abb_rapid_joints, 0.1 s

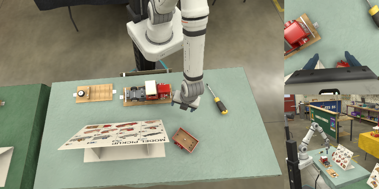R joints 16 30 119 -1 30 34, 496 -125 104, 0 -1 -100, 76 65 0, 88. Torso joints 531. Base. Camera 658 -393 892, -37 14 -92, 48 88 -6
MoveAbsJ [15.9,30.3,119.4,-0.6,30.3,33.9], vmax, fine, tool0;
g_MoveTo 87.6;
Set_torso [531.0];
Set_base [0.0,0.0,0.0];

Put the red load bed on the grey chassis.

MoveAbsJ [15.5,34.9,110.6,-0.1,34.3,11.3], vmax, fine, tool0;
